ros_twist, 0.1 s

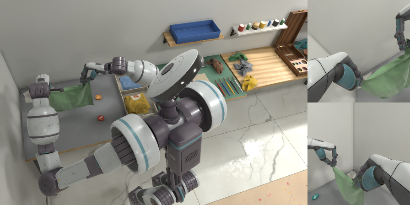R 662 121 323, 7 56 -82, 95 22 23, 0, tips 23 54 153, 31 68 156, 5 58 153. L 706 330 319, 23 -6 -97, -94 24 -24, 0, tips 20 -49 153, 30 -64 155, 4 -58 153. Base. Camera -381 511 1531, 45 -42 -78, -58 -81 10

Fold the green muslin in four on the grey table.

right_twist: {linear: {x: -0.081, y: 0.019, z: -0.019}, angular: {x: 0.07, y: 0.01, z: -0.05}}
right_gripper: {position: 0.001}
right_thumb: {thumb_x: 0.000, thumb_y: 0.000, thumb_z: 0.000}
right_index: {index_x: 0.000, index_y: 0.000, index_z: 0.000}
right_middle: {middle_x: 0.000, middle_y: 0.000, middle_z: 0.000}
left_twist: {linear: {x: -0.077, y: 0.028, z: -0.018}, angular: {x: 0.03, y: 0.08, z: 0.28}}
left_gripper: {position: 0.000}
left_thumb: {thumb_x: 0.000, thumb_y: 0.000, thumb_z: 0.000}
left_index: {index_x: 0.000, index_y: 0.000, index_z: 0.000}
left_middle: {middle_x: 0.000, middle_y: 0.000, middle_z: 0.000}
cmd_vel: {linear: {x: 0.000, y: 0.000}, angular: {z: 0.00}}
